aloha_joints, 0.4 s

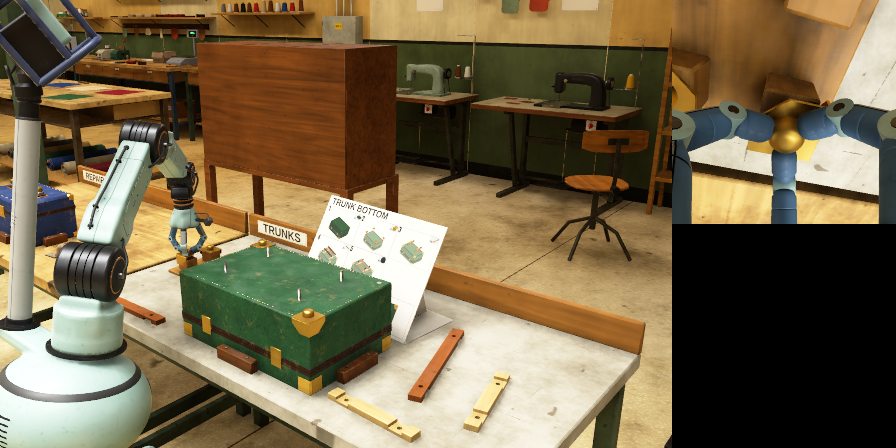R joints -37 39 75 -8 58 -125, 463 354 59, 0 0 -100, -97 26 0, 18, tips 0 -16 131, 16 9 132, -14 8 132. Torso joints 160. Base. Camera -691 -1265 774, 72 63 -31, 66 -75 -1
[-0.637, 0.682, 1.305, -0.139, 1.006, -2.178, 0.13, 0.000, -0.016, 0.131, 0.016, 0.009, 0.132, -0.014, 0.008, 0.132, 0.160, 0.000, 0.000, 0.000]

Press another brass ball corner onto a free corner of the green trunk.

[-0.632, 0.453, 1.531, -0.154, 0.912, -2.175, 0.02, 0.000, -0.002, 0.122, -0.004, -0.002, 0.116, 0.006, -0.003, 0.116, 0.160, 0.000, 0.000, 0.000]
